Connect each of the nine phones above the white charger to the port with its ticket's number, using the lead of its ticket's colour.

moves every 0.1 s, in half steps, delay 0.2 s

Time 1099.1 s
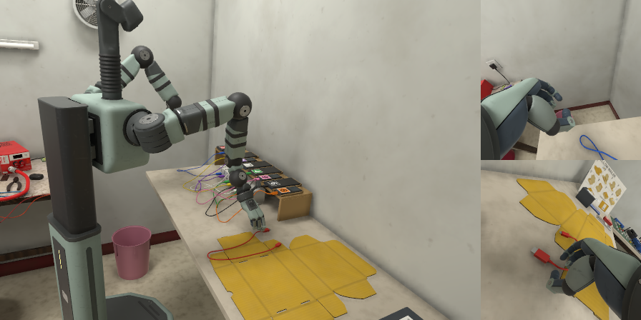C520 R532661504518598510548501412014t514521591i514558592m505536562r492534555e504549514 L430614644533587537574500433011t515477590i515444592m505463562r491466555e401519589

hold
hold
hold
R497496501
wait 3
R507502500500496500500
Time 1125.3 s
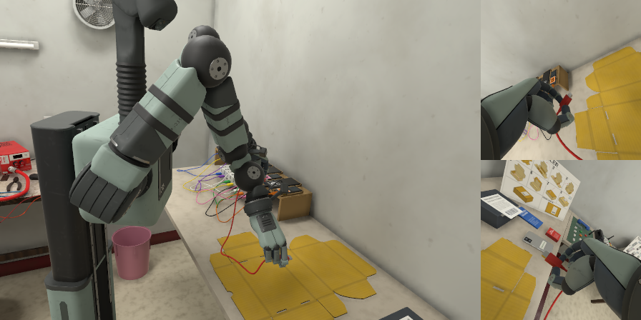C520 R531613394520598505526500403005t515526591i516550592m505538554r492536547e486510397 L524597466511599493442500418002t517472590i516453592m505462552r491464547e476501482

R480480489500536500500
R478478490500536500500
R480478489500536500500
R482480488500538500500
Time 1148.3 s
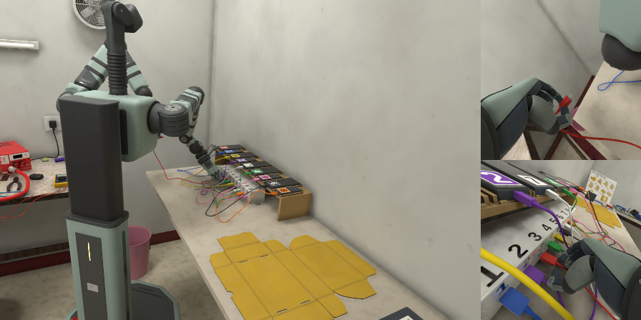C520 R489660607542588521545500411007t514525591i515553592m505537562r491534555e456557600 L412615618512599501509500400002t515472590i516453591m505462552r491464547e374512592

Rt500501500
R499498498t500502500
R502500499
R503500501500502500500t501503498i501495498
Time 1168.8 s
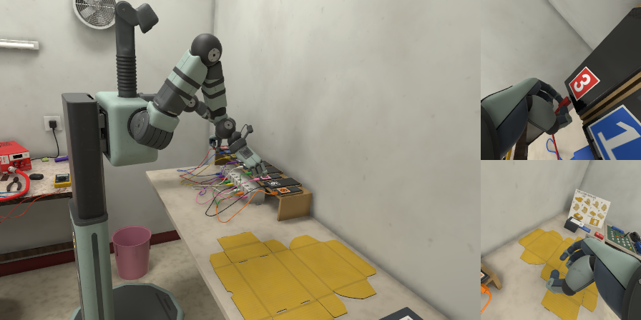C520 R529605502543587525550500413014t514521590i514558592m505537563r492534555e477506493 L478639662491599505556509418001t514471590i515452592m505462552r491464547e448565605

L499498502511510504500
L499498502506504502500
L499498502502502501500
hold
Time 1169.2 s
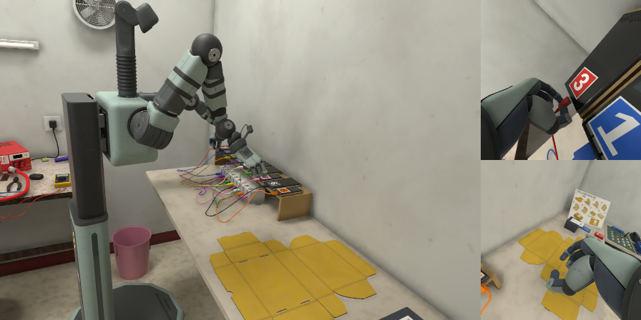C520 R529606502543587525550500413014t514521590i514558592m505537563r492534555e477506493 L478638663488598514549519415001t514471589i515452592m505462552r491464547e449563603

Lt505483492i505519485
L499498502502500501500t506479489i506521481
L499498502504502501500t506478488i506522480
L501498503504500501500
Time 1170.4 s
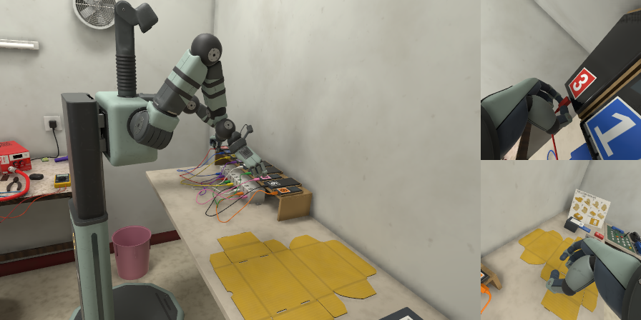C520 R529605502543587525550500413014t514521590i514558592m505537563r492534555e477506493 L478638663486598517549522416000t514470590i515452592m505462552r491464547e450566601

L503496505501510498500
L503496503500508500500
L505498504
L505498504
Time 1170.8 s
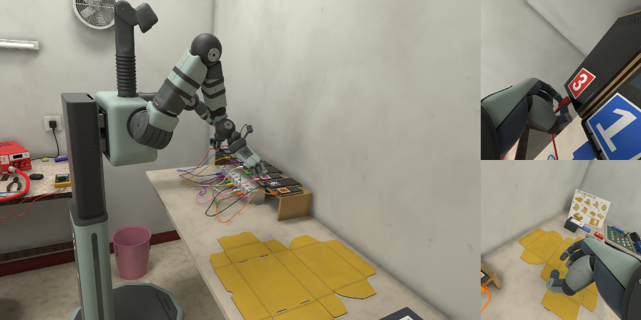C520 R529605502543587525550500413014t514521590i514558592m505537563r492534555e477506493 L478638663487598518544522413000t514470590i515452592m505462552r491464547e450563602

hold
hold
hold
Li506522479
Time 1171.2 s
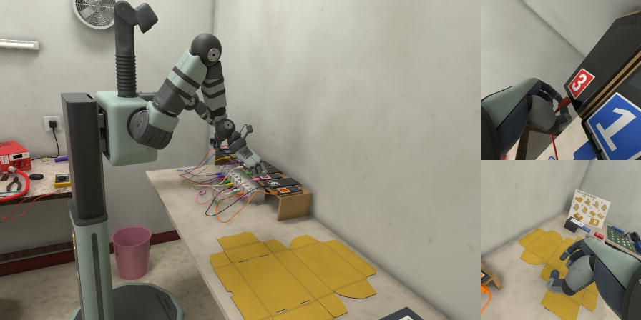C520 R529605502543587525550500413014t514521590i514558592m505537563r492534555e477506493 L479638664487598518543522413000t514470590i515452592m505462552r491464547e449562602

hold
hold
hold
hold
hold
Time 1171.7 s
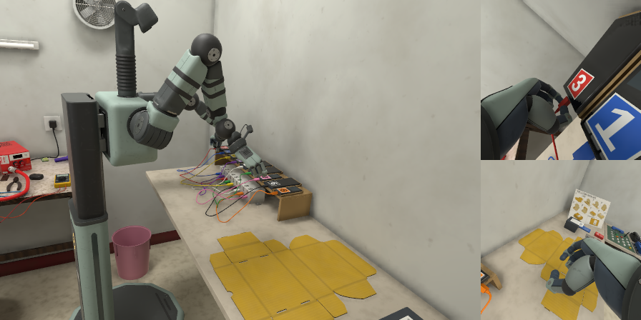C520 R529605502543587525550500413014t514521590i514558592m505537563r492534555e477506493 L479638664487598518543522412000t514470590i515452592m505462552r491464547e450562602

hold
hold
L504498501i507523478
L508496502501498498500t505477487i507523477
L509496503501496498500i507523476
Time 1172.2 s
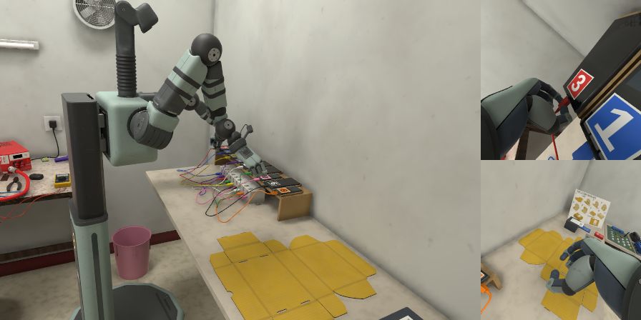C520 R529605502543587525550500413014t514521590i514558592m505537563r492534555e477506493 L479638664487598518543522412000t515470590i515452592m505462552r491464547e450562602

L509496503500496500500
L511496504500496500500
L513496504501496498500i507524476
hold
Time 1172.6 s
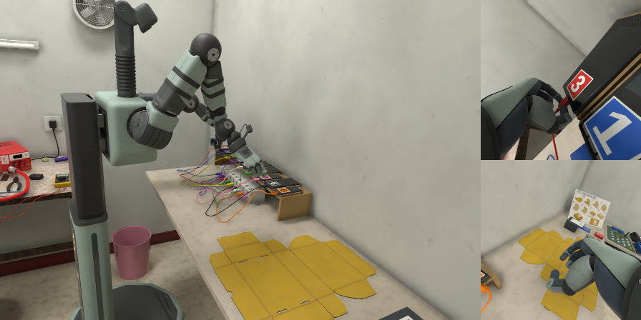C520 R528605502543587525550500413014t514521590i514558592m505537563r492534555e477506493 L479638664486598517546522414000t514470590i515452592m505462552r491464547e450565601

Lt506477483i506524479
L509494503502500501500
hold
hold
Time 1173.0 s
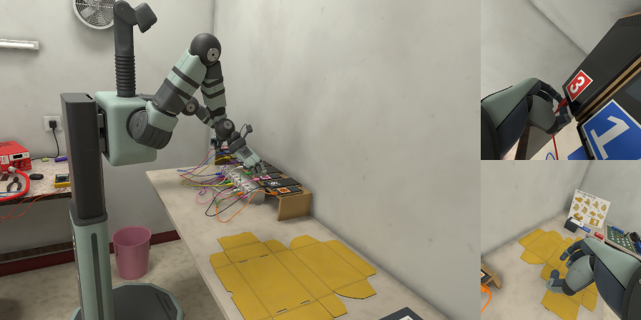C520 R528605502543587525550500413014t514521590i514558592m505537563r492534555e477506493 L480639664486598517548521415000t513470590i515452592m505462552r491464547e450568600

L509494505504498501500
L509492505508496503500
L509492505508494503500
L511492504506494502500
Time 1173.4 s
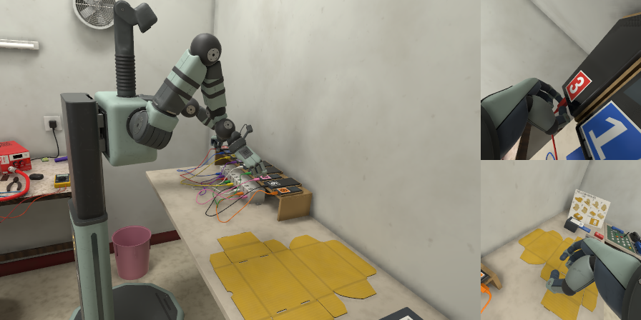C520 R528605502543587525550500413014t514521590i514558592m505537563r492534555e477506493 L480639664485597518549523416000t512469589i515452593m505462552r491464547e451571599

L513494504504496501500
L513494504504498501500
hold
hold
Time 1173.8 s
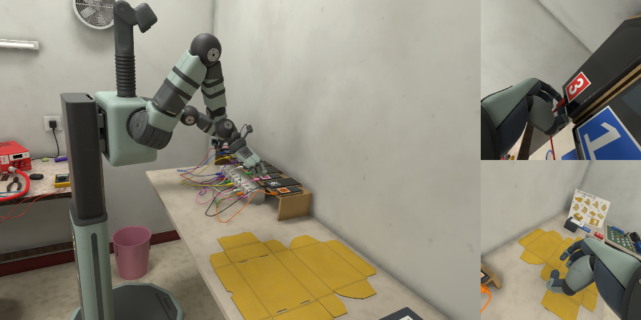C520 R528605502543587525550500413014t514521590i514558592m505537563r492534555e477506493 L480638664482596521553528420000t510468588i515451593m505462552r491464547e451579596

hold
L504494506499506497500
L501494504495510496500
L496496505494510498500
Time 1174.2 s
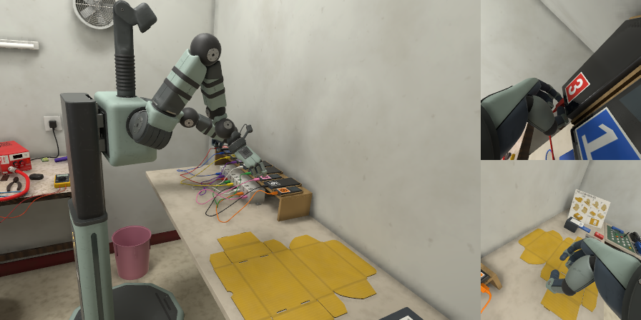C520 R528605502543587525550500413014t514521590i514558592m505537563r492534555e477506493 L481638664482596522553529420000t509468588i515451593m505462552r491464547e451581596

L495496503494512498500
L496496501494510498500
L496498499494508498500
hold
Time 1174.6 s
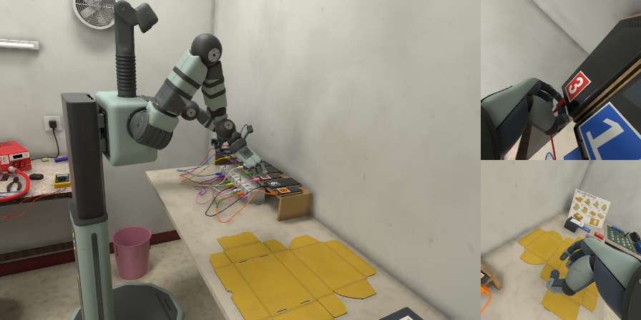C520 R529606502543587525550500413014t514521590i514558592m505537563r492534555e477506493 L480639664485597520548524416000t511468588i515452593m505462552r491464547e451571600

hold
L498496499500502500500
hold
Lt505478485
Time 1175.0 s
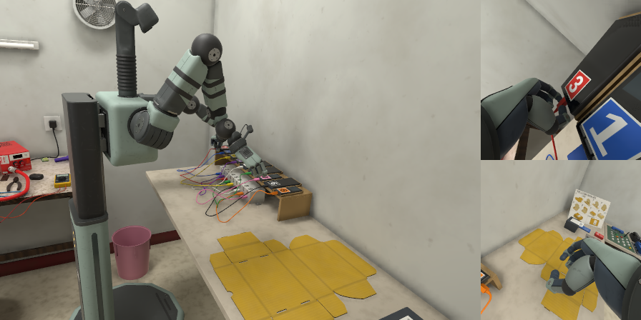C520 R529605502543587525550500413014t514521590i514558592m505537563r492534555e477506493 L480639664486597518546522414000t512468588i515452593m505462552r491464547e450566602

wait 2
L496498499
L496500499
Lt504483490i504520485
Lt501494497i501508496
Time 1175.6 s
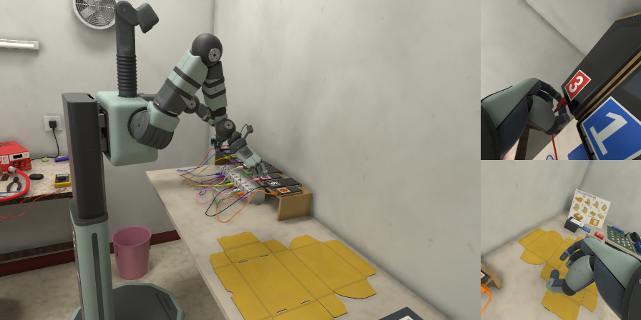C520 R529606502543587525550500413014t514521590i514558592m505537563r492534555e477506493 L480639664487597518545522414000t512468588i515452593m505462552r491464547e450566602

Lt500501500i500501500
Li500499500
hold
Lt500500499i500499499
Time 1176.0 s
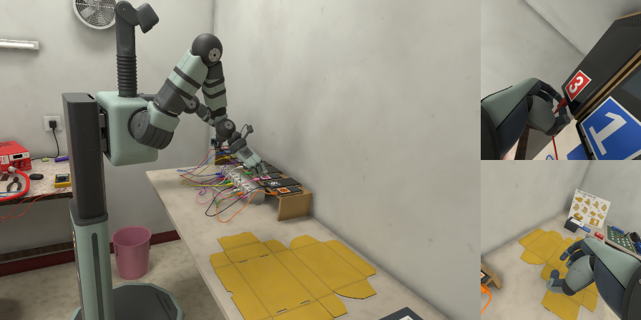C520 R529606502543587525550500413014t514521590i514558592m505537563r492534555e477506493 L480639664487597518545522414002t511471589i515451593m505462552r491464547e450566602

Lt501502499i500498499
Lt501505500i499494499m500501503r500501502
Lt502506501i499495498m500501506r500501504
Lt502504502i499498499m500501507r500501504
Lt502501502i500501500m500501506r500501505
Lt501499501i500501500m500500504r500501504
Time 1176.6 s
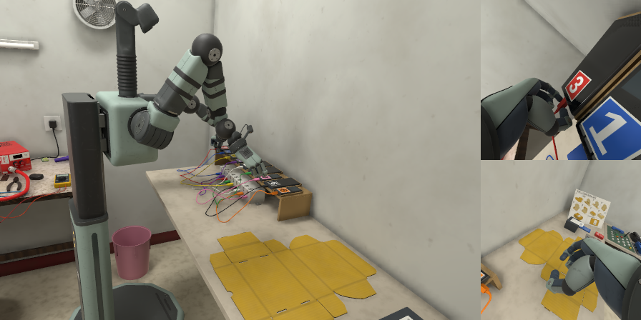C520 R529606502543587525550500413014t514521590i514558592m505537563r492534555e477506493 L480639664487597518545522414008t512475589i514445592m505463555r491465549e450566602

L494500500501500498500m500500503r500501503
L490500499502502488500r500500502
L489498496502502475500
L487496494502504469500
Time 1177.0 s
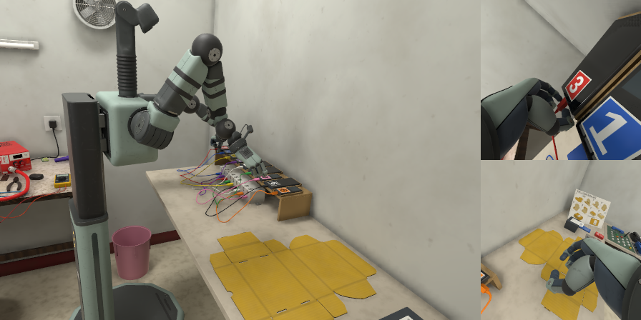C520 R529606502543587525550500413014t514521590i514558592m505537563r492534555e477506493 L480639664487598518545522414009t514476591i515445592m505464561r491466554e449565603

L487498494502504469500
L489498494501504471500
L489500494501504471500
L489500494501504471500
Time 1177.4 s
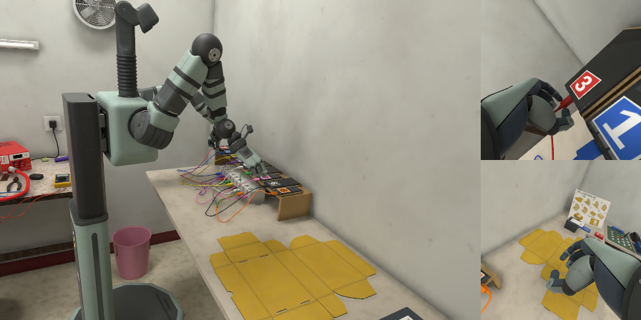C520 R529606502543587525550500413014t514521590i514558592m505537563r492534555e477506493 L479639663505598520547515413008t514476591i515445592m505464562r491466555e443552612

L489500494501504471500
L489500494502504469500
L489500494503504472500
L492498498501502484500
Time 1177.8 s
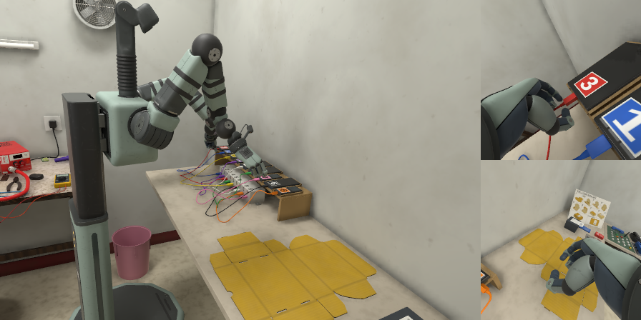C520 R529606502543587525550500413014t514521590i514558592m505537563r492534555e477506493 L477639662529593520546505411008t514476591i515445592m505464562r491466555e436545619

hold
hold
hold
L498498499t500497500i500503500
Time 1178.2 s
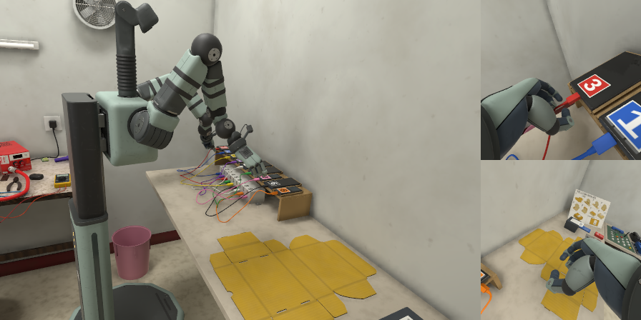C520 R529605502543587525550500413014t514521590i514558592m505537563r492534555e477506493 L477639662542588521545500411008t514476591i515445592m505464562r491466555e432543622

L498494499t501496500i501505500
hold
L496496499i500505500
Lt500498500
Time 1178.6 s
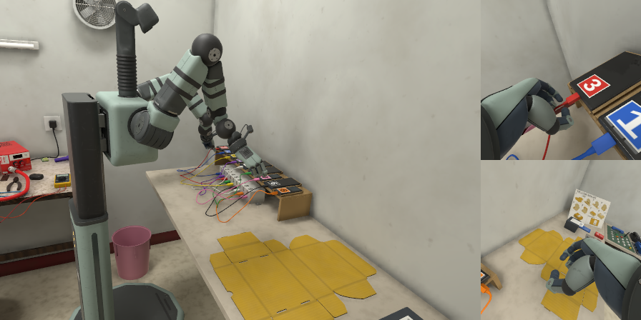C520 R529606502543587525550500413014t514521590i514558592m505537563r492534555e477506493 L477639662542588521545500411007t514474591i515447592m505464562r491466555e432543622

L498498499i500502500
L500498500t499497500i500501500
L502498501t500499499i501503499
L504500501500496500500t501494496i502508496m500500498r500500498
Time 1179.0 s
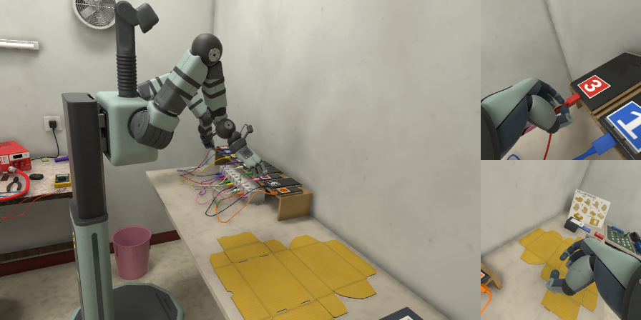C520 R529605502543587525550500413014t514521590i514558592m505537563r492534555e477506493 L477638662542588521545500411000t515471591i515452592m505464562r491466555e432543622

L507500504501490498500t500501500i500501500m500499500r501500500
L509498503501488498500t500500501i499498501m500500501r500500501
L510498501500488500500r500500501
L511498504500490500500i499498501
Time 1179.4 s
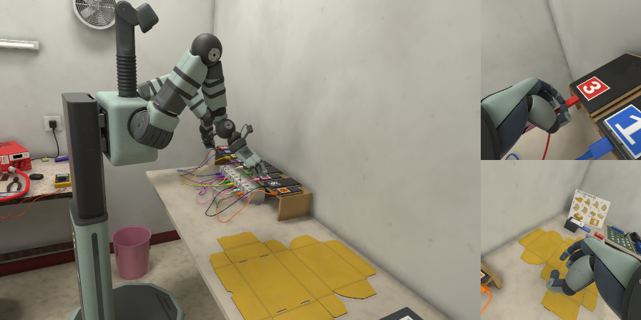C520 R529605502543587525550500413014t514521590i514558592m505537563r492534555e477506493 L477638662541588522548500412000t515469589i517455591m505464561r492466554e433544622

L515498505501490498500t501500501i499498501
L516498508501488498500
L518498508501490498500
L518500510501494498500t502501502i499499502
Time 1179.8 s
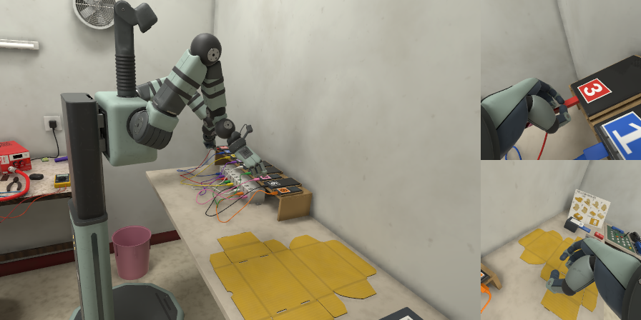C520 R528605502543587525550500413014t514521590i514558592m505537563r492534555e477506493 L478638662538589526556500417000t513468590i515453591m506464563r492466555e436546620

L518500508501500498500t502499500i500502500m500500499
L507500504501508498500t505497500i501505498m500500498r500500498
L502500501501516498500t506497500i501506497m500500497
L498500499501518498500t506497499i501506497m500500497r500500497
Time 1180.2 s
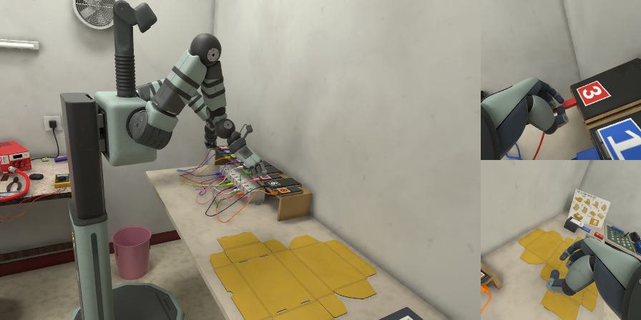C520 R528605502543587525550500413014t514521590i514558592m505537563r492534555e477506493 L479638663537589528560500420000t509467589i515450593m506464563r492466555e437548619

L497500497501516498500t505496498m500500497
L497498497500510500500t504495498i501507496m500500497r500500498
Lt503494497r500500498
Lt502493497i501508496m500500497r500500498
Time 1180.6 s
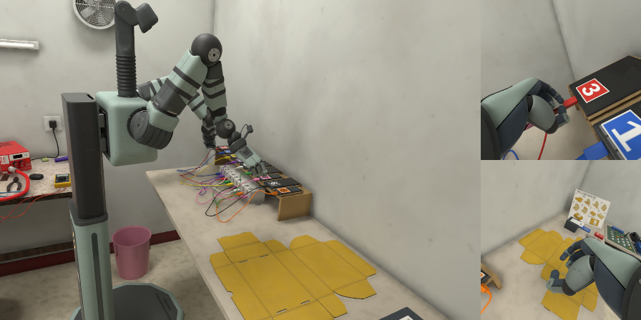C520 R529605502543587525550500413014t514521590i514558592m505537563r492534555e477506493 L478638663541588524550500414000t512467589i515451592m506464559r492466553e434545621

Lr500500498
Lt502494497i502507496m500500497r500500498
Lr500499498
Lt501496498i501505497r500500499
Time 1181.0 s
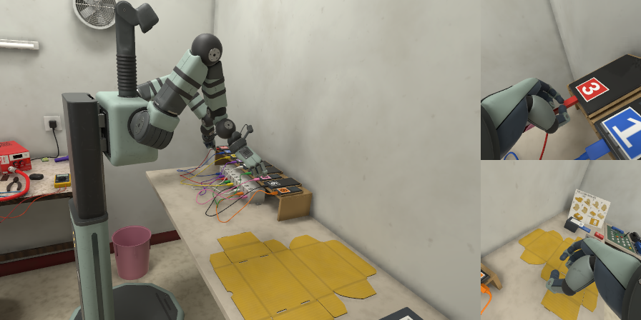C520 R529605502543587525550500413014t514521590i514558592m505537563r492534555e477506493 L478638662541588523549500413000t512467590i515451592m506464556r492466550e434544621

L496500499500506500500t500499499i500502499m500500501
L493502496500510500500t499500500i499500500r500501501
L493502496t500501500i500499500r500500501
hold
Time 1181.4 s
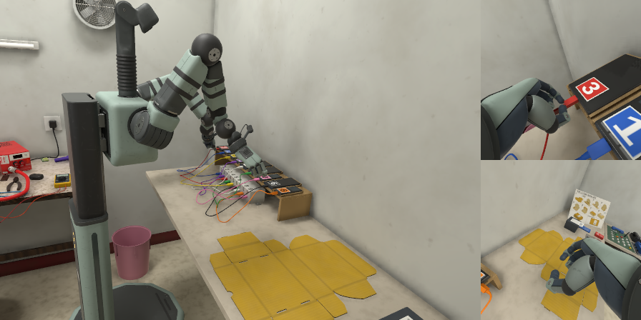C520 R529605502543587525550500413014t514521590i514558592m505537563r492534555e477506493 L478638662542588522546500411000t513468590i515451592m506464554r492466549e433544622

L501500503t500502500i500498500
L507500504t500505501i499496500m500500502r500500502
L509500505t501507501i499495500m500500505r500500504
L511498506t502507501m500500505r500500504
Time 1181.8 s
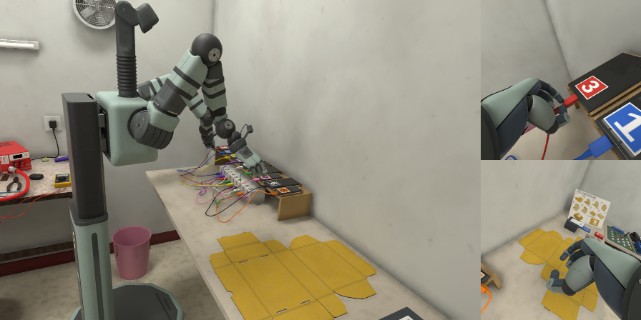C520 R529605502543587525550500413014t514521590i514558592m505537563r492534555e477506493 L478639662542588521545500411000t513468590i515450592m506464555r492466550e433544622

Lt504507502m500500504r500500504
Lt503503501m500500503
Lt501500500
Lt500498500i500503500
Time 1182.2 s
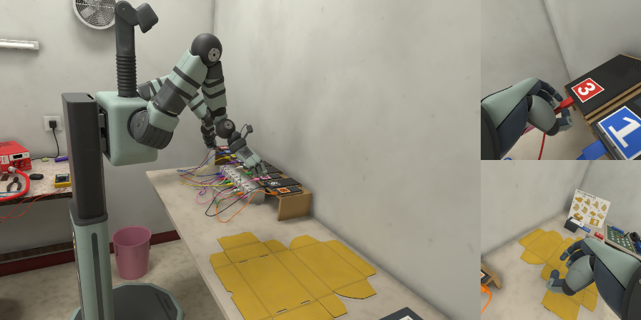C520 R529606502543587525550500413014t514521590i514558592m505537563r492534555e477506493 L480639663542588521545500411009t514476591i514445592m506464561r492466554e434544622

Lt500495500i501506500
L498498499
Li501506499
Li500501499
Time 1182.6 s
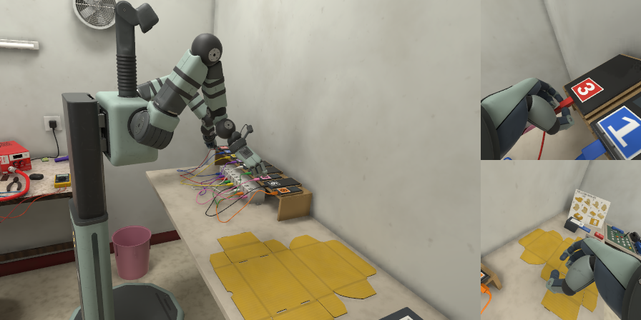C520 R529605502543587525550500413014t514521590i514558592m505537563r492534555e477506493 L480639663542588521545500411006t515475591i515448592m506464562r492466555e434544622

Lt500499498i501505497
Lt501494496i502509495m500500498r500500497
Lt501490494i502513493m500500497
hold
Lt501488495i501513493m500500497r500500498
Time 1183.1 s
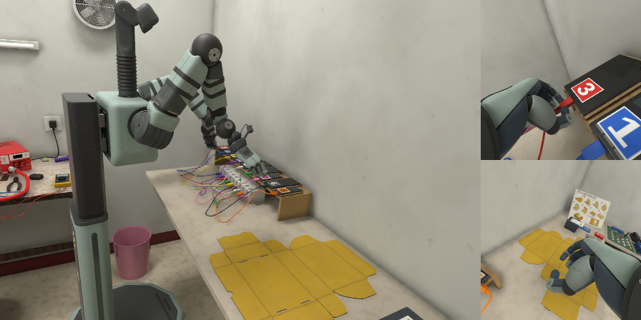C520 R529605502543587525550500413014t514521590i514558592m505537563r492534555e477506493 L480639663542588521545500411002t515472590i515451592m506464562r492466555e434545622

Lm500500497r500500498
Lt501488494i499513492r500500498
Lm500500497r500500498
hold
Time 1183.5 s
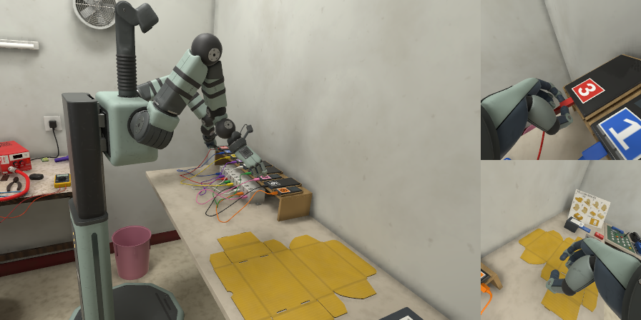C520 R529605503543587525550500413014t514521590i514558592m505537563r492534555e477506493 L480639664542588521545500411001t515472590i516452592m506464558r492466551e434545622

Lm500500497r500499498
hold
hold
L496498499m500499499r500499498
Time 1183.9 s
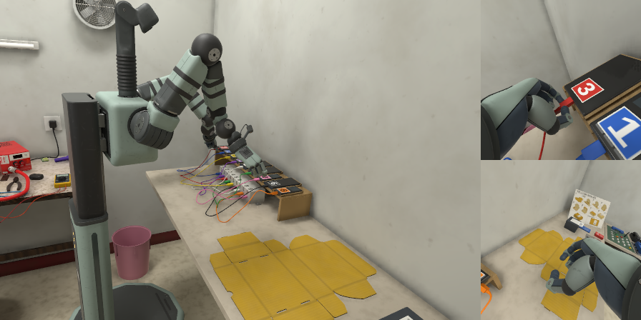C520 R529605502543587525550500413014t514521590i514558592m505537563r492534555e477506493 L480639663542588521545500411002t515472590i515452592m506464554r492465549e434544622

L495498496
L493498496
L493498496
L492500498
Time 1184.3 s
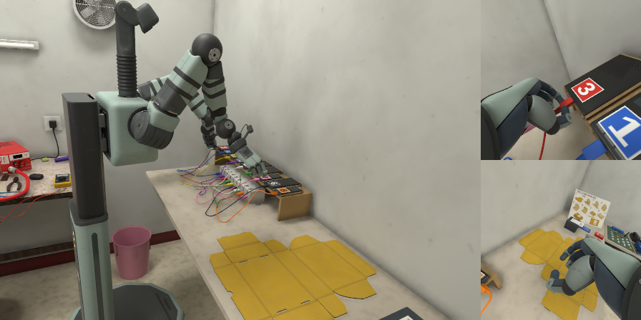C520 R529606502543587525550500413014t514521590i514558592m505537563r492534555e477506493 L479639663542588521545500411002t515472590i515452592m506463553r492464547e433544622

hold
hold
hold
L494498498
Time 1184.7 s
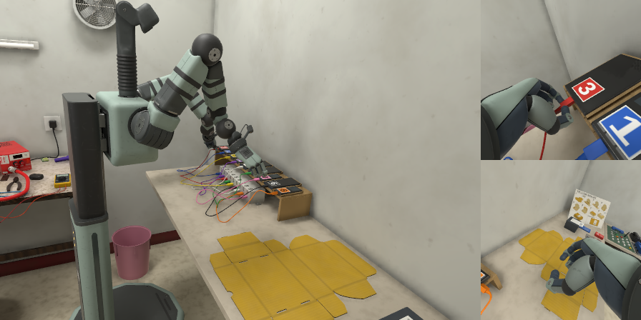C520 R529606502543587525550500413014t514521590i514558592m505537563r492534555e477506493 L479639663542588521545500411002t516472590i515452592m506463553r492464547e433544622

hold
hold
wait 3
L496498499t501491495i502510494
L498498499t500497498i500504498
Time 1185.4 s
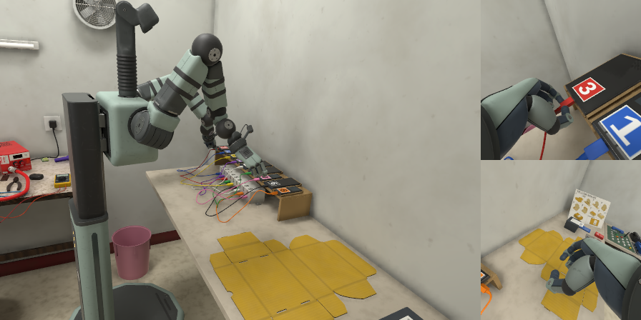C520 R529605502543587525550500413014t514521590i514558592m505537563r492534555e477506493 L479639663542588521545500411002t516472590i515452592m506463553r492464547e433544622

L499500502t500501500i499500500
Li499499500
Lt500501500
L497500501t500496499i501504498m500501509r500502509
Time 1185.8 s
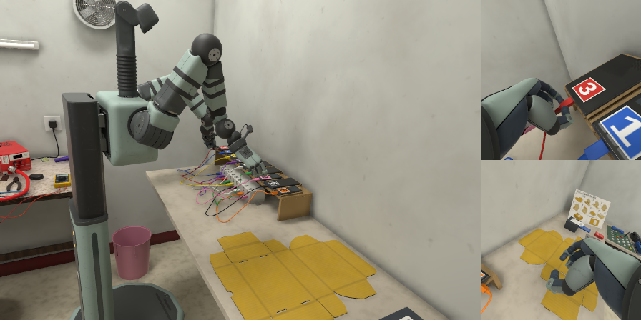C520 R529605502543587525550500413014t514521590i514558592m505537563r492534555e477506493 L479639663542588521545500411003t515473590i515452592m506463553r492464547e433544622

Lt500488495i502512493m500501507r500502507
L498500499t502481490i504517488m500500503r500501503
Lt502480489i503518487m500500498r500500498
Li501519486
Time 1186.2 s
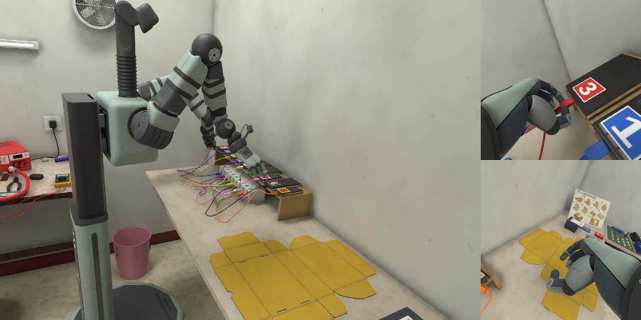C520 R529606502543587525550500413014t514521590i514558592m505537563r492534555e477506493 L479639664542588521545500411001t515472590i518452592m506464559r492466553e433544622

Lm500500497r500500498
Lt503480488i504519486r500500498
Lm500500497r500500498
hold
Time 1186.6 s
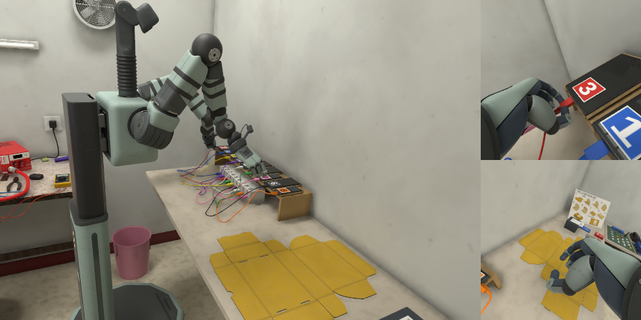C520 R529606502543587525550500413014t514521590i514558592m505537563r492534555e477506493 L479639663542588521545500411001t514472591i516452592m506464556r492466550e433544622

Lm500499498r500499498
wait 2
Lt502489495i502511494
Lt499500500i500501500m500501501r500501501
Lt500501500i500499500
Lt500501500
Lt500501500i500499500
